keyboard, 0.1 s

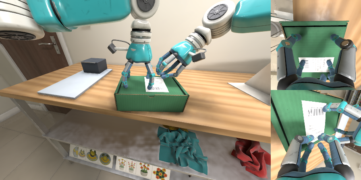R 104 131 342, -64 76 5, -51 -47 72, 19, tips 0 -16 123, 16 0 123, 0 16 123, -16 0 123. L 9 147 309, -4 100 3, -67 -5 74, 100, tips 0 57 123, 56 0 123, 0 -57 123, -57 0 123. Base. Head 12 32. Camera 233, 0 53 85, 100 0 0

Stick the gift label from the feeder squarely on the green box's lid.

R> a1 f4 w3
